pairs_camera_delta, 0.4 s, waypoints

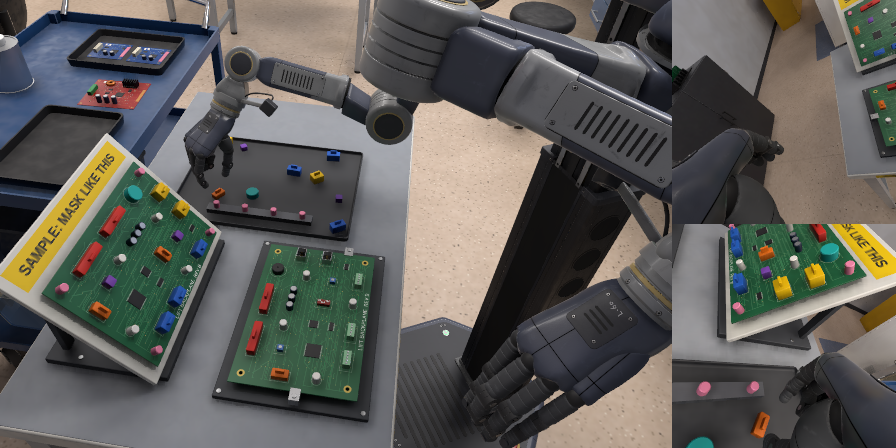R -252 -98 1072, -4 71 70, -69 49 -54, 21, tips 15 21 124, 15 72 125, 7 43 74, -10 40 66, -21 39 59. L 183 152 486, -3 71 70, 94 -21 26, 96, tips 15 12 123, 21 -106 124, 4 -106 125, -13 -107 122, -28 -104 102. Base. Camera 751, 4 -71 -70

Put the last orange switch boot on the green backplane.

R: position x=+2 y=-3 z=-1 rotation rx=-1.0 ry=+18.9 rz=+18.4 grip=-1 thumb thumb_x=+0 thumb_y=+1 thumb_z=+0 index index_x=+0 index_y=+1 index_z=+0 middle middle_x=+0 middle_y=+1 middle_z=+0 ring ring_x=+0 ring_y=+0 ring_z=+1 little little_x=+0 little_y=+0 little_z=+0 | L: position x=+0 y=+0 z=+0
